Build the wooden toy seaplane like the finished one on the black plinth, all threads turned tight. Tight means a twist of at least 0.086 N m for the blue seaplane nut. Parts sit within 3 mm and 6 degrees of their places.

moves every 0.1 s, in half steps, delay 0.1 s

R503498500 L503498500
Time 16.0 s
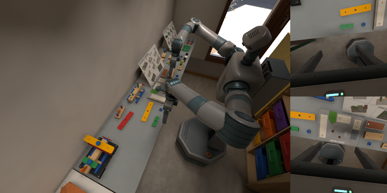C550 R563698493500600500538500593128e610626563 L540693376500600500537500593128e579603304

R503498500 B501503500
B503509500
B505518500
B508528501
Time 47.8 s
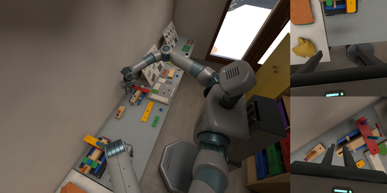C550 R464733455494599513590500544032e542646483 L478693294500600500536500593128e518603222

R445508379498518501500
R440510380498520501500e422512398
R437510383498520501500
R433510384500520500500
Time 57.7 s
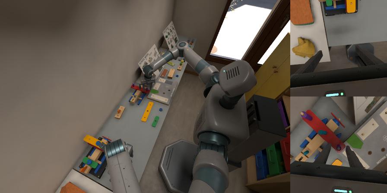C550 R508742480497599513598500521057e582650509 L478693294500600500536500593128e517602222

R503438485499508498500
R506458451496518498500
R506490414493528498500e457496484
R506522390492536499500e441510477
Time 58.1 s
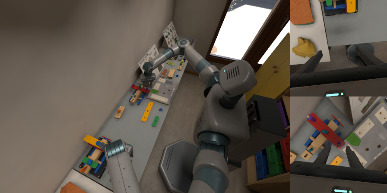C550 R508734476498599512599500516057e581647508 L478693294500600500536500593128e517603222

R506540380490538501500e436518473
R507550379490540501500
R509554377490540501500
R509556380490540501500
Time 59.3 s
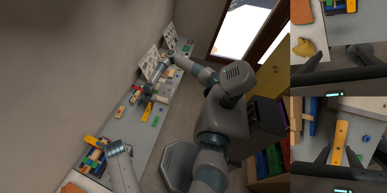C550 R510757434500600500594500465057e560662497 L477693294500600500536500593128e517603222

hold
hold
R503500500
R503508503
R504516505
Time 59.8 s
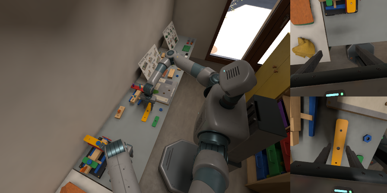C550 R510758434500600500594500465057e559663497 L478693294500600500536500593128e517603222

R504522505
R504524502
R503522500
R503520500
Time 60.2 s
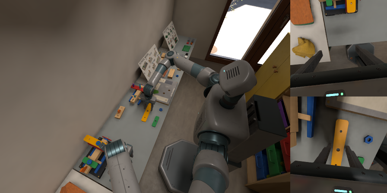C550 R510762434500600500594500465057e560665497 L478693294500600500536500593128e517603222

hold
hold
hold
hold
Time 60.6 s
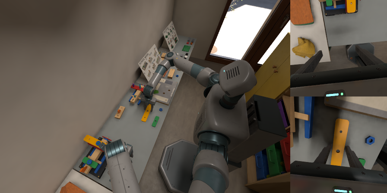C550 R510764434500600500594500465057e560666497 L477693294500600500536500593128e517603222

R501500502500500500460
R501500502500500500460
R501498502500500500460
R501498502500500500490
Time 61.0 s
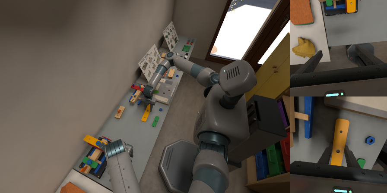C550 R510764435500600500594500465044e560666497 L477693294500600500536500593128e517603222

R503498500500500500490
R503498500500500500490
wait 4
R500486500
R500474503500506503500
R498458510500520503500
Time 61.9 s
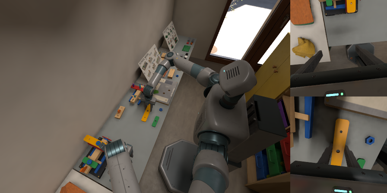C550 R510762435500600500593500464044e560665497 L477693294500600500536500593128e517603222

R494446521500536500500
R485436539500554500500
R475430558500568500500e523458517
R470428573500578500500 Le497498505
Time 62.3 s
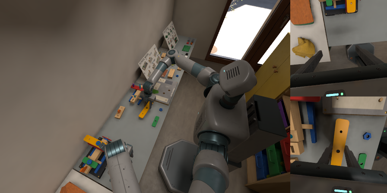C550 R508753440500600500581500441044e563660499 L478693294500600500536500593128e518603222

R468428582500584500500
R466428584500586500500
R466430587500586500500
R466430587500584500500
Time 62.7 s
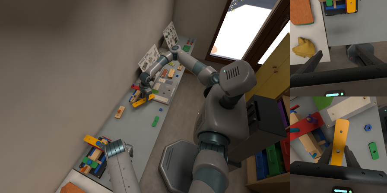C550 R502742453500600500544500410044e568654503 L478693294500600500536500593128e518603222

R466430587500584500500
R465432585503584500500
R465432585503584500500
R466442584501580502500
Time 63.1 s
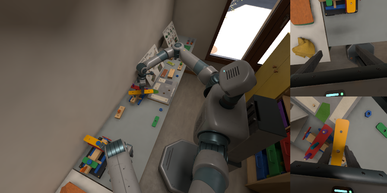C550 R496731467500600500497500400044e571649504 L478693294500600500536500593128e518603222

R468454577500572500500
R477484559500556500500
R487512537500540500500
R494520518501524502500
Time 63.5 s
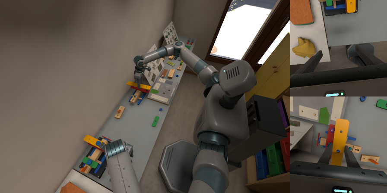C550 R491727478501600499463500407044e571648504 L478693294500600500536500593128e518603222

hold
hold
hold
hold
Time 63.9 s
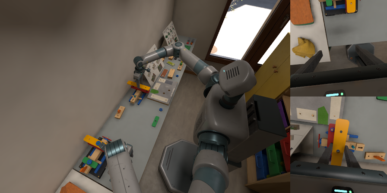C550 R491728479500600500458500409044e571649504 L478693294500600500536500593128e518603222

hold
R506500510
R511500522
R517502535
R520502539
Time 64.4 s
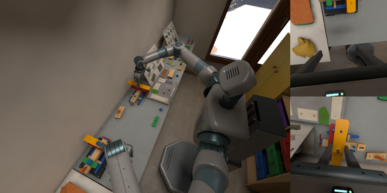C550 R492729482500600500458500409044e573649505 L477693294500600500536500593128e518603222

R517506535
R515510527
R509516516502498499500
R506520508e496504498
